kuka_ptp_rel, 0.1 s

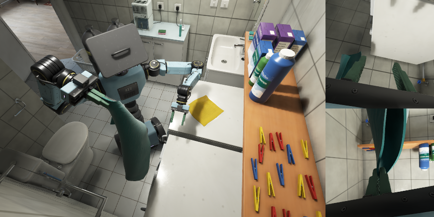R joints 130 25 -59 53 94 -80 -8, 524 -146 1565, 73 57 -37, -66 73 -18, 3. L joints 74 69 -66 128 80 -54 16, 447 188 1069, 52 -53 -67, 71 70 0, 60. Torso joints 282. Camera 901 -129 1975, -53 26 -81, 47 88 -3

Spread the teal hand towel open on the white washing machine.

R: PTP_REL {A1 0.13, A2 -0.21, A3 0.02, A4 -0.33, A5 -0.04, A6 -0.07, A7 -0.09}
R: GRIP(0.0)
L: PTP_REL {A1 -0.17, A2 0.00, A3 0.22, A4 0.00, A5 0.03, A6 -0.07, A7 -0.04}
SET_torso({t1 -8.7})
